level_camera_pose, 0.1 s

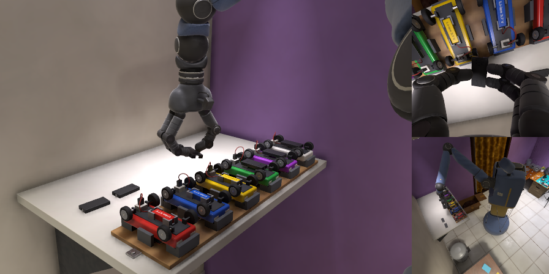R -30 313 839, 0 100 0, -86 0 -51, 25, tips 0 -26 159, 15 21 160, -15 21 159. Base. Camera 1231, 1 31 95, 100 -3 0
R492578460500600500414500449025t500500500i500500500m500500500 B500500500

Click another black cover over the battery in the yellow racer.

R506579455501600500424501435010t500507497i500497499m500497499
